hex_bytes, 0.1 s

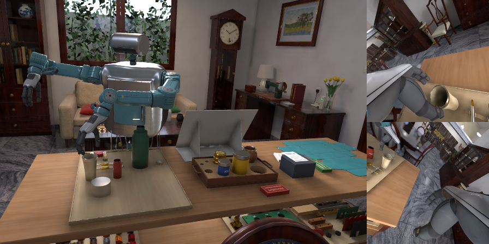R -719 298 1242, 0 100 0, -1 0 -100, 67, tips 16 6 124, 24 87 125, 7 88 126. L -361 417 984, 0 100 1, 41 -1 91, 75, tips 15 -2 124, 24 -92 126, 6 -92 125. Base. Camera 1391, 2 28 96, 100 -6 0

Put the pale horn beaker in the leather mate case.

8008008008008008004CF80080080080080080080080080080080080080080080035B800800800800800800800800800800800800
